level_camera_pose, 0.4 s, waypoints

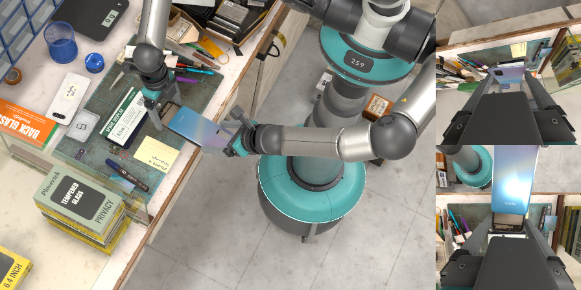R -58 1562 805, 18 98 -11, -54 0 -84, 74. L 61 1534 727, -56 74 37, -56 0 -83, 72. Camera 1728, 4 91 42, 100 -4 0
R486891451518598489446500416074 L515883432444574537444500417072

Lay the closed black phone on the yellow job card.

R486890451518598488446500416060 L514883432444574537444499417069
